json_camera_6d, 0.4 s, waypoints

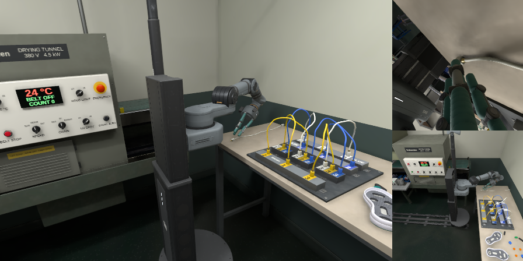R 257 13 1369, -58 74 -34, 45 63 63, 27. Base. Camera 1385, -5 -94 -34
{"arm": {"position": [0.257, 0.013, 1.369], "rotation": [-0.685, -0.215, 0.696, 0.445, 0.633, 0.633], "gripper": 0.027}, "base": [0.000, 0.000, 0.000]}

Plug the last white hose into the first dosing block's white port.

{"arm": {"position": [0.239, 0.039, 1.360], "rotation": [-0.692, -0.212, 0.691, 0.442, 0.632, 0.637], "gripper": 0.027}, "base": [0.000, 0.000, 0.000]}
